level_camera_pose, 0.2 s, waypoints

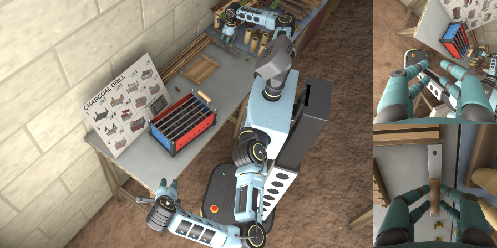R 277 1301 1461, 0 100 0, 64 0 77, 13, tips 18 -14 130, 19 15 131, -19 15 130, -19 -14 130. L -28 1057 438, 7 77 64, 9 -64 76, 20, tips 19 18 131, 19 -18 131, -19 -18 131, -19 18 131. Base. Camera 2157, 2 83 56, 100 -3 0
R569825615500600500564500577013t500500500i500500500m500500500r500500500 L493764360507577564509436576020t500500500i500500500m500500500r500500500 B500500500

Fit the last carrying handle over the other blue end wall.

R563816608500600500565500576000t500526485i500460470m500461471r500539471
